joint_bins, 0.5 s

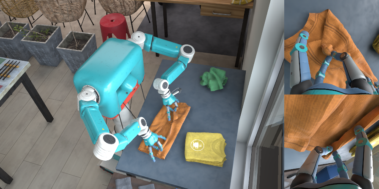R joints 85 59 -107 133 35 -68 110, 418 -214 31, 53 1 -85, 85 2 53, 0, tips 0 -5 122, 75 0 122, 0 7 125, -75 0 122. L joints 71 32 -79 122 -129 93 109, 378 70 41, 36 -1 -93, 93 10 36, 0, tips 0 6 124, 76 0 122, 0 -7 123, -83 0 119. Torso joints 411. Base. Camera 841 -870 1369, -40 54 -74, 87 48 -12

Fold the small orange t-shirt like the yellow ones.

127 128 128 128 127 128 129 0 128 126 130 130 128 127 128 130 133 126 128 127 128 127 127 128 127 128 129 0 128 131 131 130 128 127 128 125 132 127 128 128 128 128 128 128
